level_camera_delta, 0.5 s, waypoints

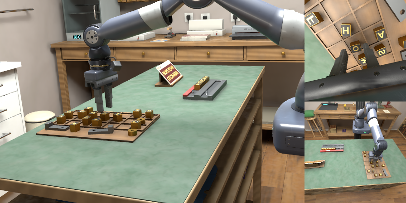R -173 328 1181, 1 100 0, -51 0 -86, 36. Base. Camera 1243, -2 26 96, 100 6 0

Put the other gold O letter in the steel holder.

R500524501 B500500500
